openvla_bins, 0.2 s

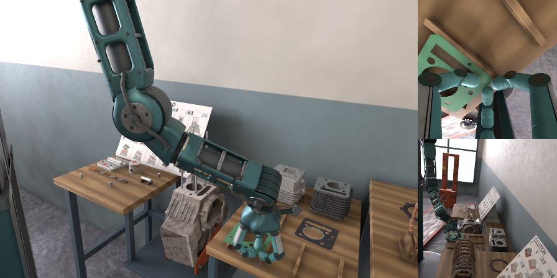R 117 288 654, -4 95 32, -29 30 -91, 14, tips 0 -22 137, 12 7 134, -8 5 137. Base. Camera 485, 4 -95 -32

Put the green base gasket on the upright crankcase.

128 124 127 128 128 128 0 128 128 128 128 128 128 128 128 128 128 128 128
